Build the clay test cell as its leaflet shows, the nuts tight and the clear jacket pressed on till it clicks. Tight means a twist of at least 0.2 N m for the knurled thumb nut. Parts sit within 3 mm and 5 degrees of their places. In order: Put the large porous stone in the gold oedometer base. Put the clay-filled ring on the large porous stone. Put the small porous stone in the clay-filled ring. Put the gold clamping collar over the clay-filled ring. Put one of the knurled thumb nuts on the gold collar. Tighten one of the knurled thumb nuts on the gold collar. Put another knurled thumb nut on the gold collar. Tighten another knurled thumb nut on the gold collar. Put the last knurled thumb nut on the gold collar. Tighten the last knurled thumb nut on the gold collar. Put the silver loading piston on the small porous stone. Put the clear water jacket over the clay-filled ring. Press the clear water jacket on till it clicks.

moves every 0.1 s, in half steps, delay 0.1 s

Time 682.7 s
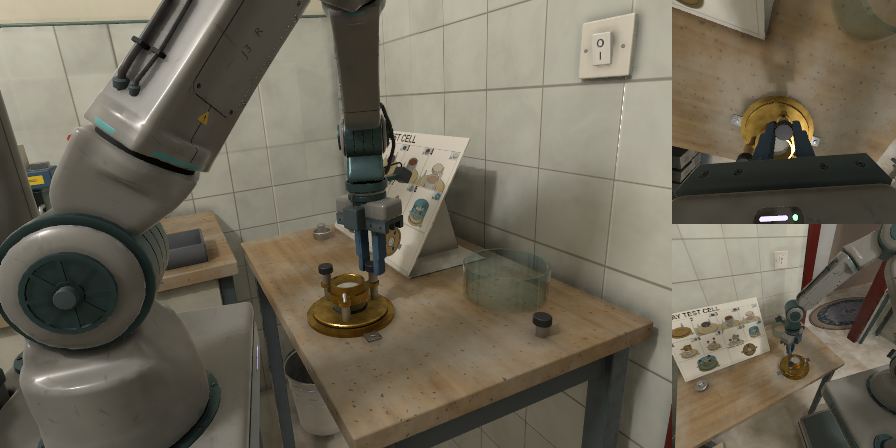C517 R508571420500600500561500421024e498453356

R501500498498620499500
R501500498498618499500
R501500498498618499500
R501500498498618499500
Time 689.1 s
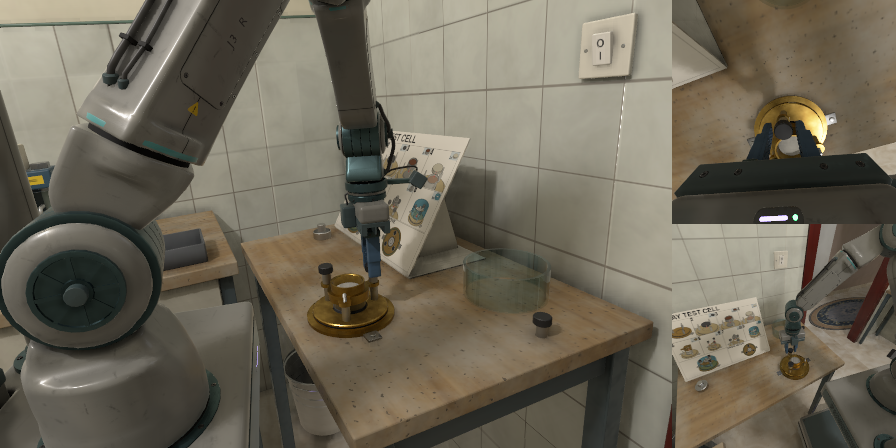C517 R508571419500600500524500403033e495451358

R500500500500390500500
R500500500500430500500
R498500499500472500500
hold
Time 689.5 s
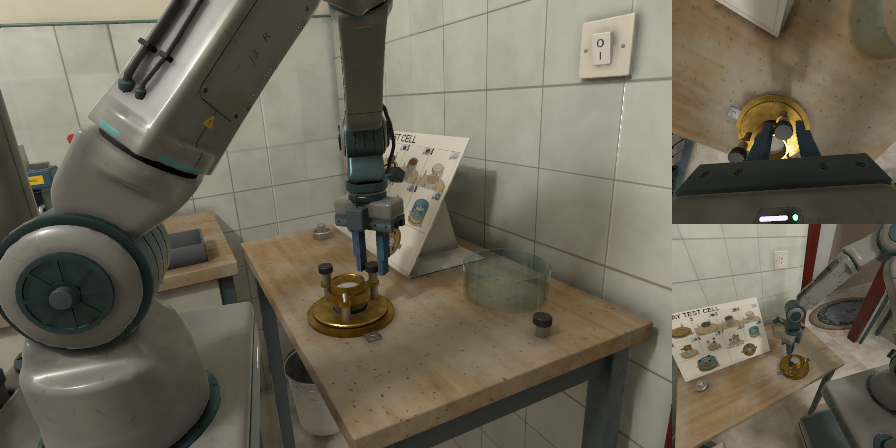C517 R508571419500600500582500443033e501455354

R500500500
R500500500500502500467
hold
R500500500
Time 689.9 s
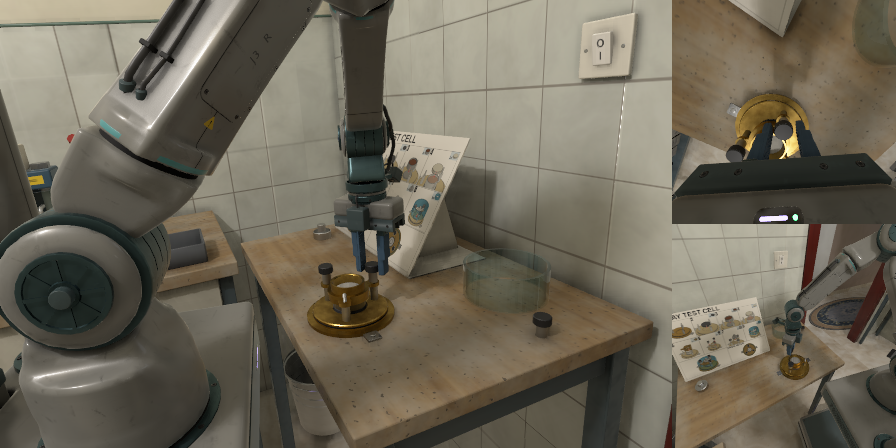C517 R508571420500600500584500445024e502455354

hold
R500500500500508500500
R500500500500550500500
R500500500500594500500
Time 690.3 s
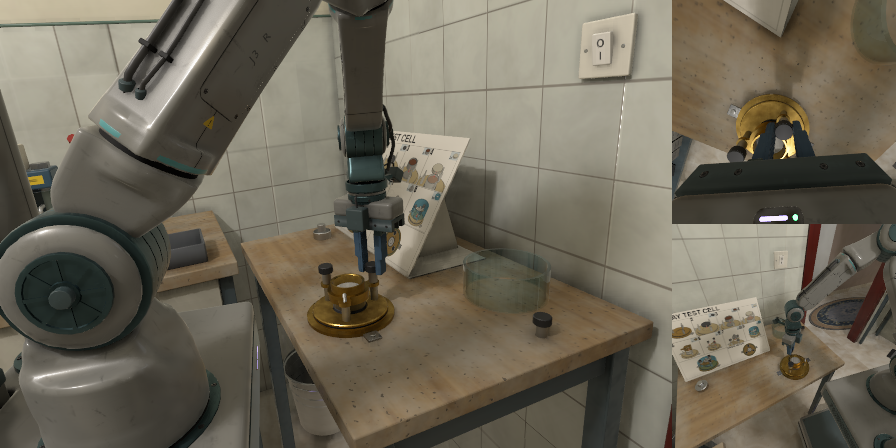C517 R508571420500600500580500440024e501455354

R500500500500618500500
R500500500498622499500
R501500498498624499500
R501500498498624499500
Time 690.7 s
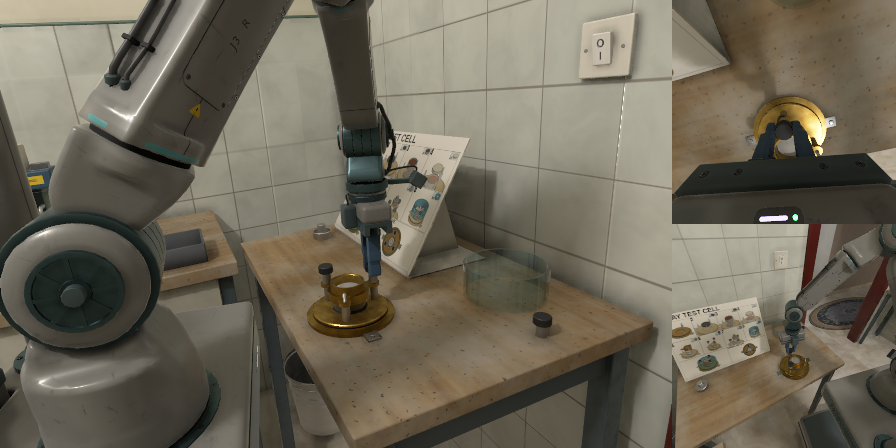C517 R508571420500600500509500400024e495451358

R501500498498622499500
R501500498498622499500
R501500498498624499500
R500500497497624500500
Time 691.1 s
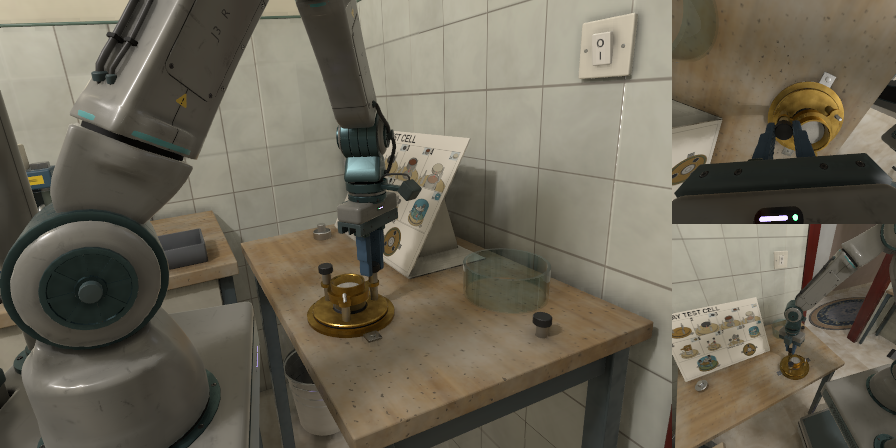C517 R508571420500600501428501431024e487448363

R500500497497622500500
R500500497497622500500
R500500497497622500500
R500500497497622500500
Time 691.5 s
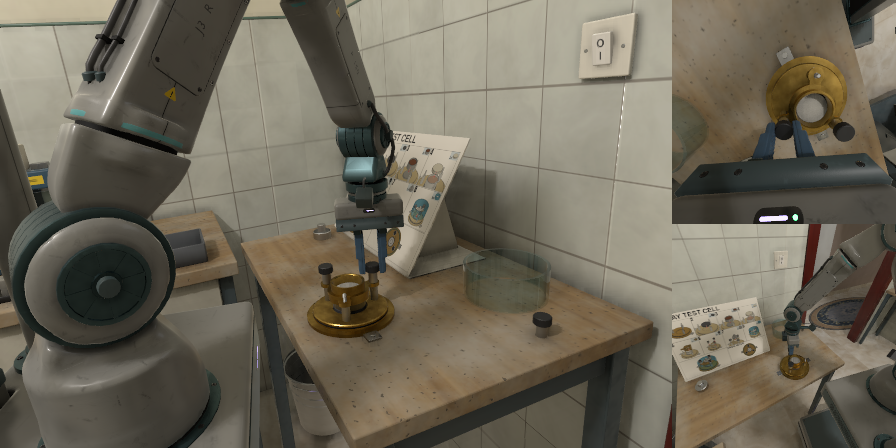C517 R508571420500600501401500513024e481447368

R500500497497624500500
R500500497497624500500
R500500497497622500500
R500500497498622499500e466500527
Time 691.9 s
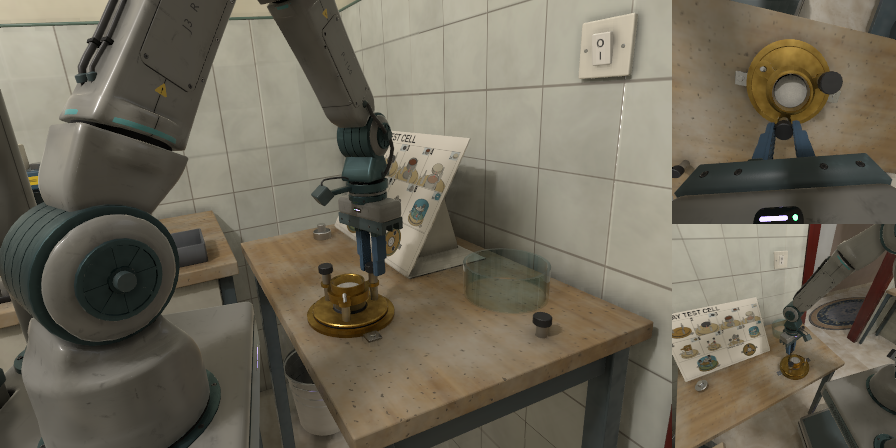C517 R508572420500600501448499585024e475446373

R500500497498622499500
R500500497498622499500
R500498497498624499500
R500498497498624499500
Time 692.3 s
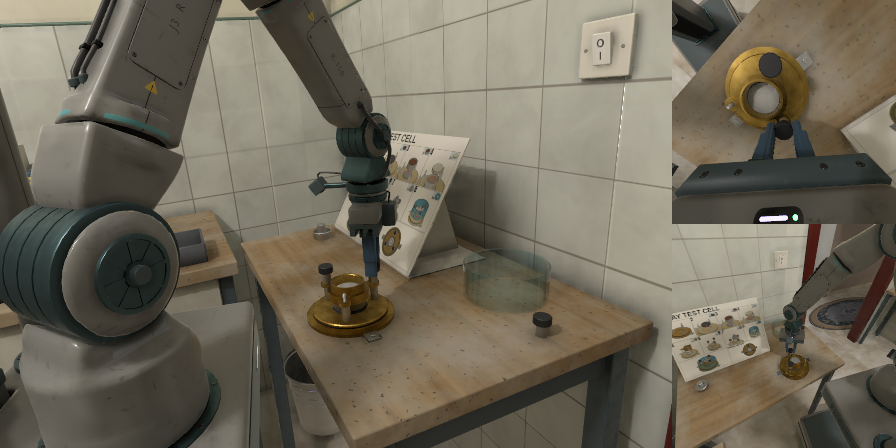C517 R508572420500600501533499594024e469446377

R500498497497622500500
R501498498497622500500
R501498498498622499500
R501498498498624499500
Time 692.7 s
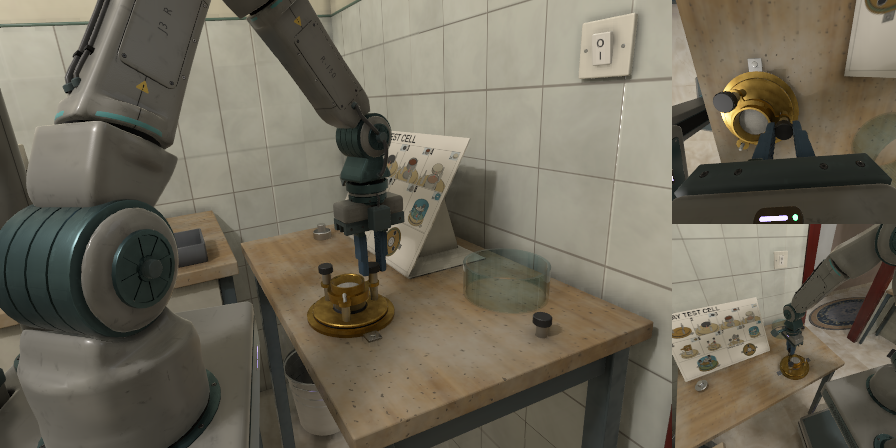C517 R508572420500600501590500543024e463447382

R501498498498624499500
R501498498498620499500
R501498498498600499500
R503498500501574498500
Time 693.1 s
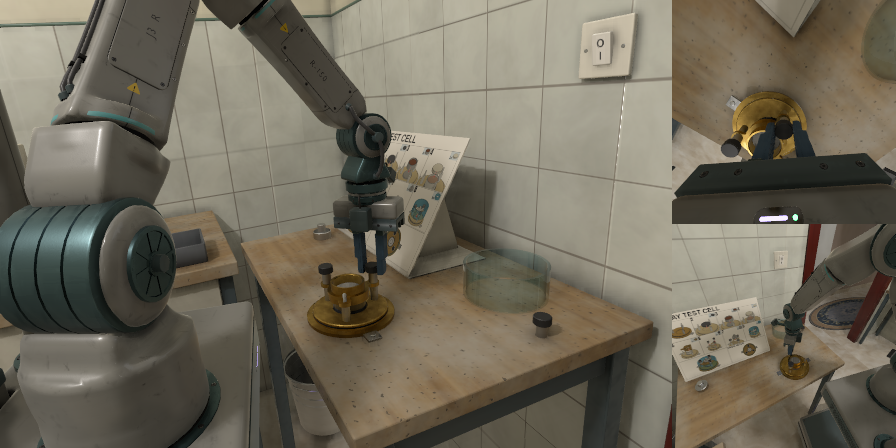C517 R508572420500600500587500450024e456450388

R503498500501542498500
hold
hold
hold
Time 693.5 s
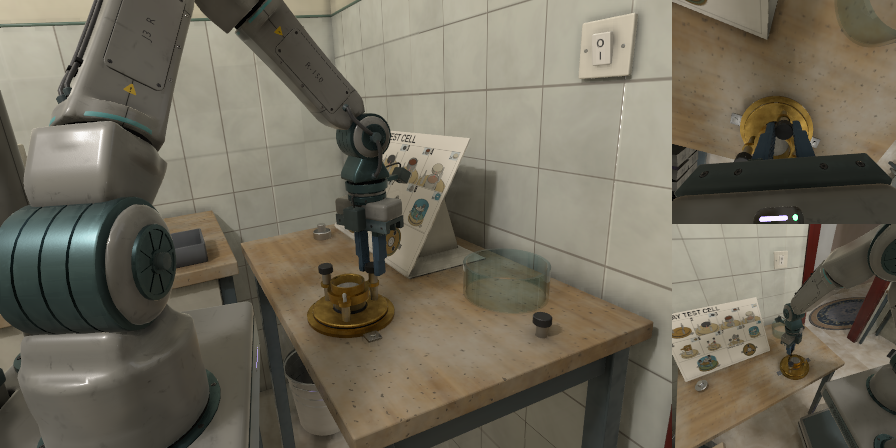C517 R508572420500600501572500430024e453451390

R503498500500502500513
hold
R501500498
hold
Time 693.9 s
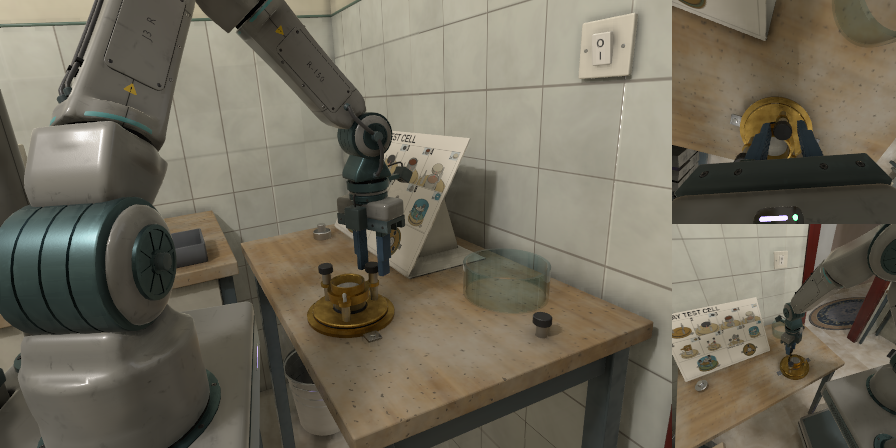C517 R508571420500600501571500430037e453451390

R500488497498498499500
R502464497500494500500
R512454494500478500500
R531464484500456500500
R551482474499432502500
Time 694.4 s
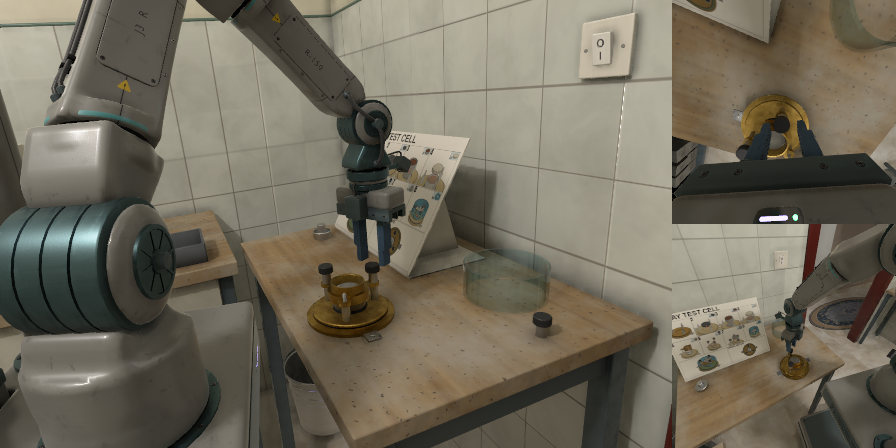C517 R509566419500600500576500435037e453448386

R569498465499408502500
R580508457500394500500
R585514455502390501500
R583514454502390501500
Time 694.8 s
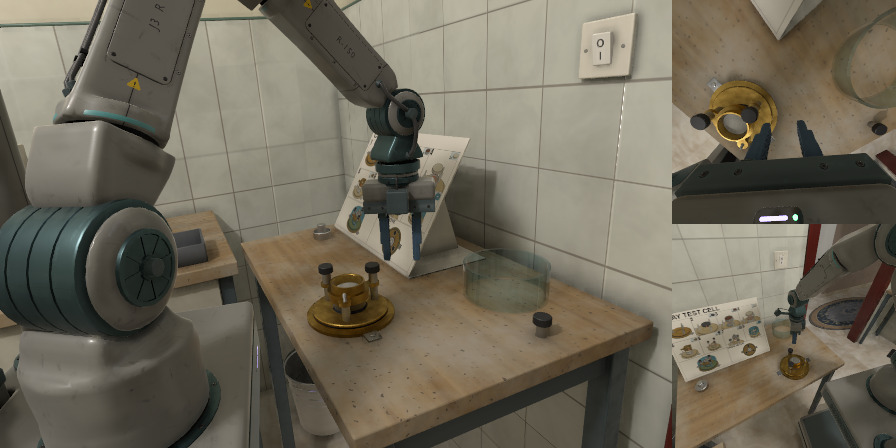C517 R523564412500600500600500490037e464447382

R583514454500390500500
R583514454500388500500
R585516455502388501500
R585516455502388501500
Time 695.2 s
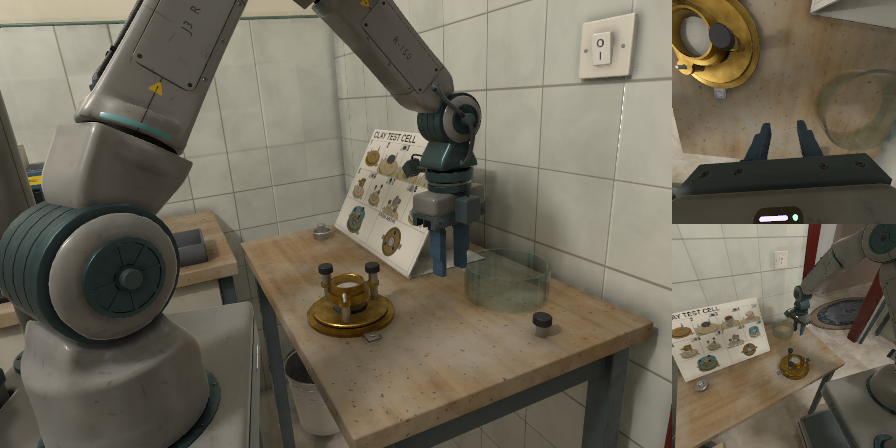C517 R540567403500600500576500565037e480450376

R585516455500390500500e567526467
R580516457500392500500e565528467
R575520460500398500500
R560524466502418501500
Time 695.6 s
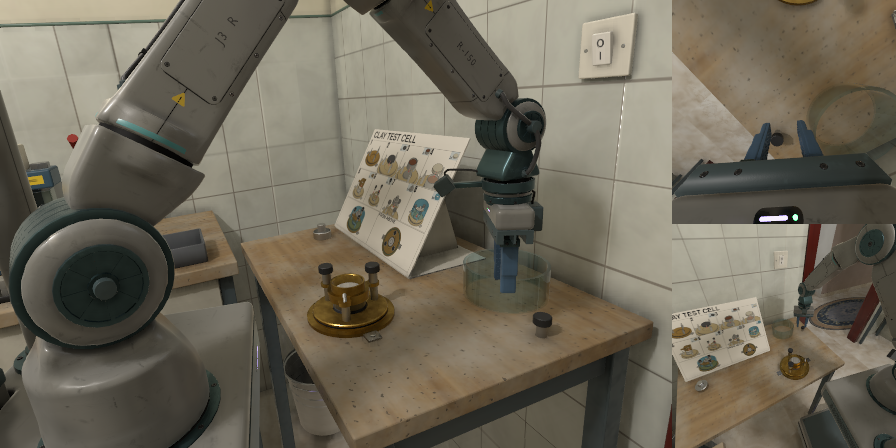C517 R558570394500600500507500600037e495456369

R539530477502448501500
R520524491501472498500
R507512498
hold
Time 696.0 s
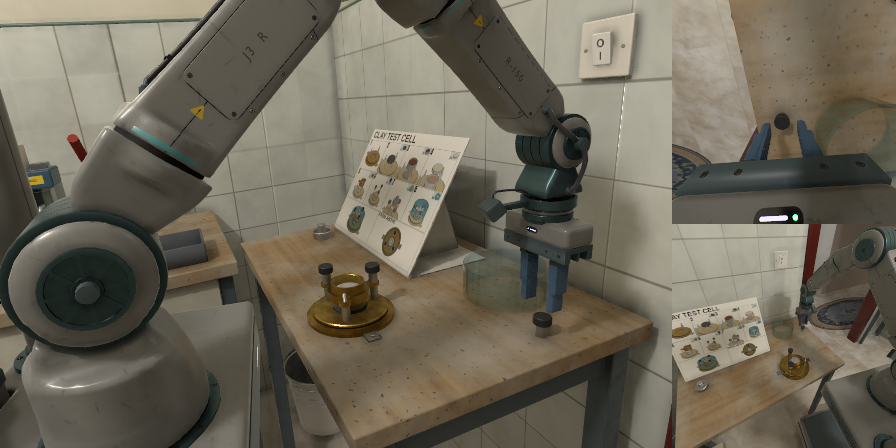C517 R568576388500600500464500593037e505461364

hold
hold
R501516498
R501530496
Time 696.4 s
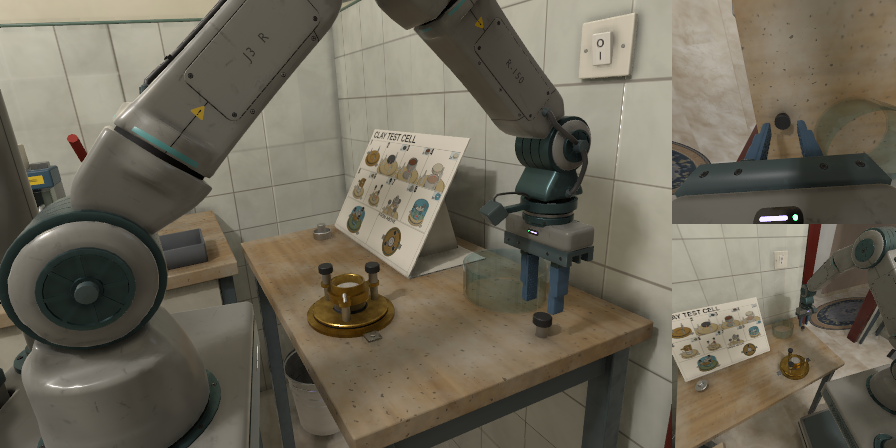C517 R568576388500600500463500593037e505461364

R501538496
R501532498
R500520500
hold
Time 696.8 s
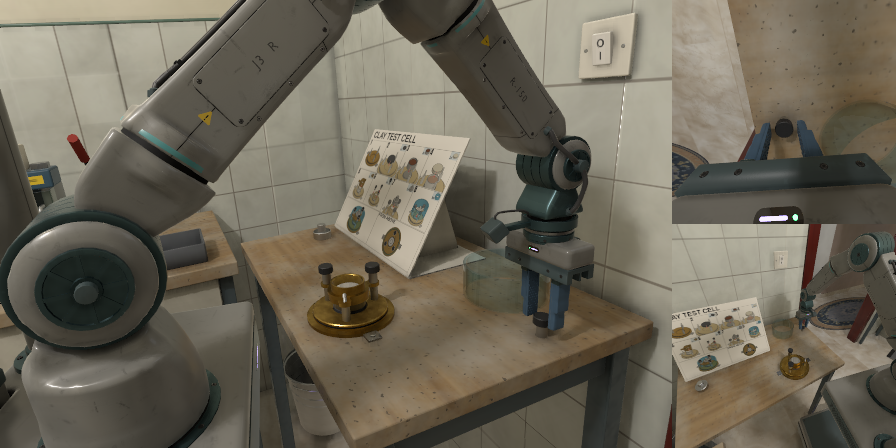C517 R568583388500600500464500593037e508464365

hold
hold
R500500500500500500481
hold
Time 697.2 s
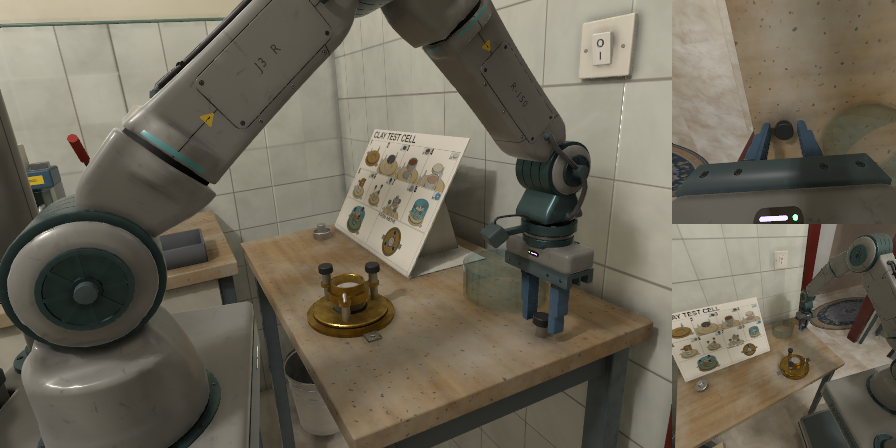C517 R568584388500600500464500593034e508465365

hold
hold
R497488500500494500492
R492470501500486500500
R476458504500466500500
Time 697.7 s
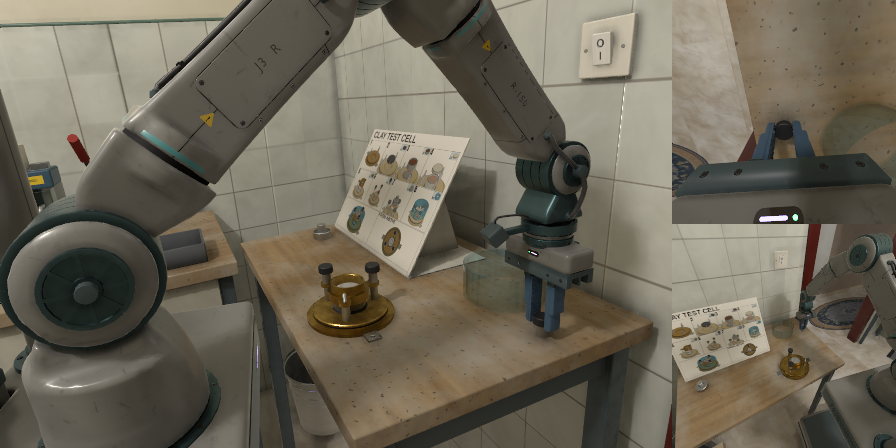C517 R568583388500600500462500593024e508464365

R454462509499436502500
R439470513499410502500
R432476515502396501500
R429478515502392501500
